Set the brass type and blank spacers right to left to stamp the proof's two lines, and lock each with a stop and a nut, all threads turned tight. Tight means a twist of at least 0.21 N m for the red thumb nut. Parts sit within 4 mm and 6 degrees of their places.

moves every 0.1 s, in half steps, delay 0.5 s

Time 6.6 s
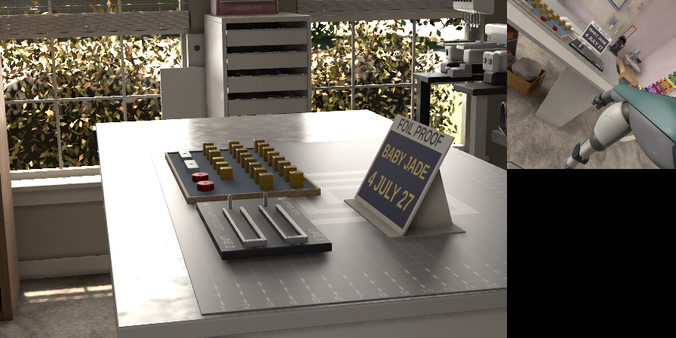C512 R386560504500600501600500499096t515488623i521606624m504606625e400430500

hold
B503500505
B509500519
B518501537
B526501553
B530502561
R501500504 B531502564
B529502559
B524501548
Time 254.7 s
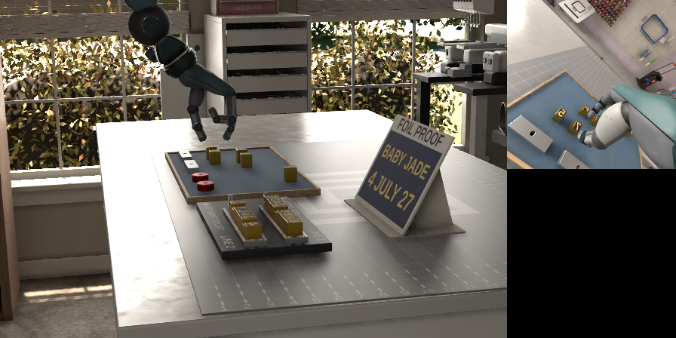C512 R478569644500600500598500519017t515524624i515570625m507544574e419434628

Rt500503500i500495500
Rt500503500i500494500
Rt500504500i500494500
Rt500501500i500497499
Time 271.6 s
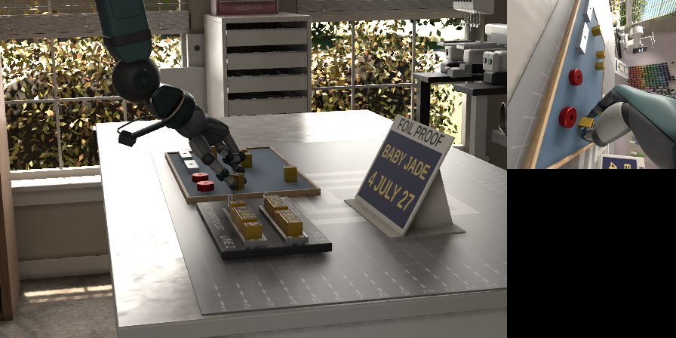C512 R489576595550582473548500588008t515530624i515562626m506544568e429446572

R504500499515524516500
R504500499515524516500
R504500499514524514500
R504500499514524514500
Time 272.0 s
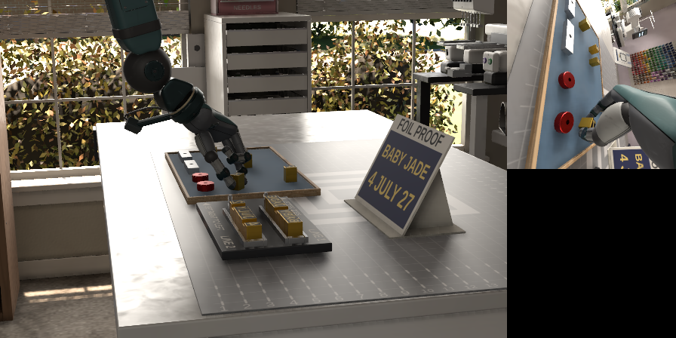C512 R489577595532591475562500578008t515530625i515562625m507544569e430444571

R506500498515526511500
R505498496515526511500
R503500497515526511500
R501500497516526509500
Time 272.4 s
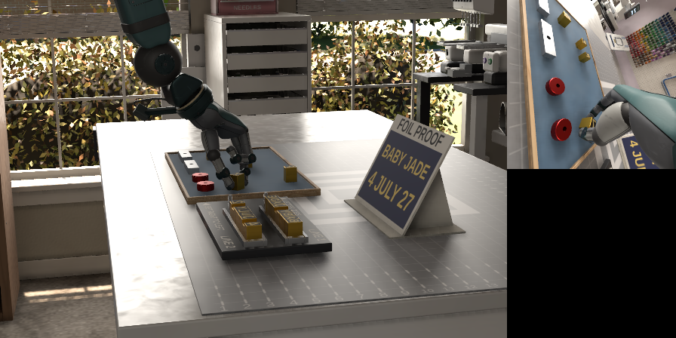C512 R489577595519596480574500568008t515530625i515562625m507544569e430443570

R501500497516526507500
R501500497516524507500
R501500497510514504500
hold
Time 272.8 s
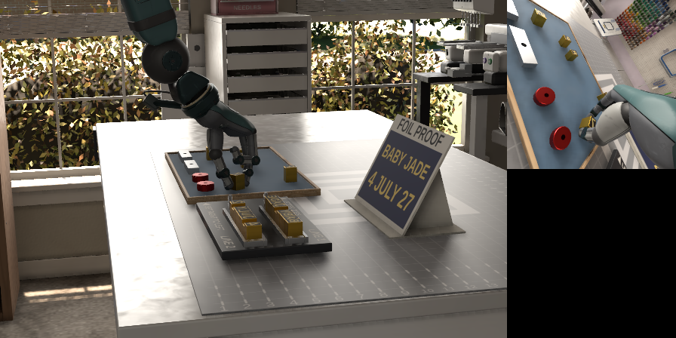C512 R490577594506599490586500550008t515530625i515562625m507544569e430443569

R499500498500500500500
hold
Rt500502500i500498500
R500500500t500501500i500499500
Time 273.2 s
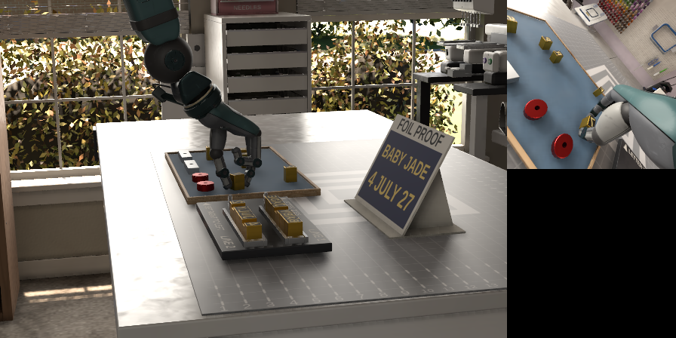C512 R490577594500600500593500536008t515530625i515562625m507544569e431443568

Rt500499500i500501500
Rt500497500i500503500
Rt500495500i500505500
Rt500495500i500506500m500500502
